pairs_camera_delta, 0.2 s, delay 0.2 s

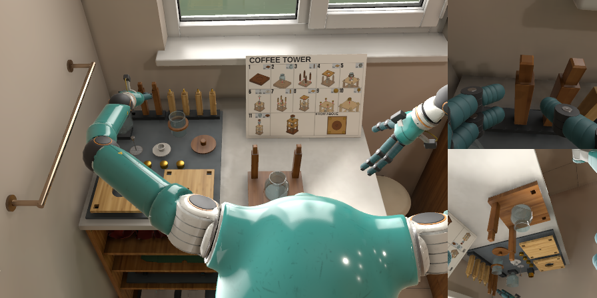R 385 -4 1124, -48 44 76, -35 70 -62, 126, tips 0 -75 146, 12 74 147, -12 74 147. L -309 -195 1567, 4 -25 97, 100 -2 -4, 32, tips 0 25 146, 12 -24 147, -12 -24 146. Base. Camera 1971, -4 -68 -74

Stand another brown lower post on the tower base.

R: position x=+0 y=+0 z=+0 | L: position x=+1 y=-6 z=+20 rotation rx=+0.0 ry=+0.0 rz=+0.1 grip=-1 thumb thumb_x=+0 thumb_y=-1 thumb_z=+0 index index_x=+0 index_y=+1 index_z=+0 middle middle_x=+0 middle_y=+0 middle_z=+0 | base forward=+0 left=+0 turn_left=+0.0
